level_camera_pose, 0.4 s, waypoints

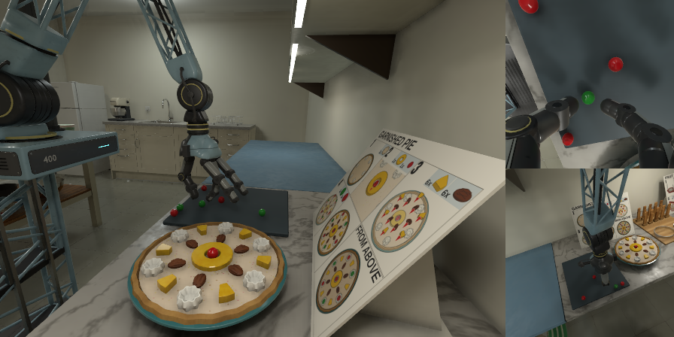R -145 248 641, 3 100 -2, 92 -4 -39, 28, tips 0 -27 176, 30 125 157, 0 25 178, -30 124 157. Camera 305, 1 25 97, 100 -3 0
R464562410503600498592496461028t500500500i500500500m500500500r500500500

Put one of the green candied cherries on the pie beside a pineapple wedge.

R464566410503600498592496461028r500499501
